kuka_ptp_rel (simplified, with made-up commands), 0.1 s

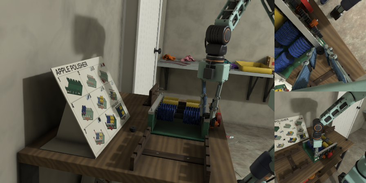R joints 23 30 57 124 -36 45 -6, 380 165 115, 0 1 -100, -89 45 0, 26. Torso joints 366. Base. Camera 473 1152 400, 17 -96 -23, -98 -20 7

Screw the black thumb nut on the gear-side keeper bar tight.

PTP_REL {A1 -1.79, A2 -1.17, A3 -2.38, A4 0.09, A5 2.04, A6 -0.83, A7 9.75}
GRIP(16.2)
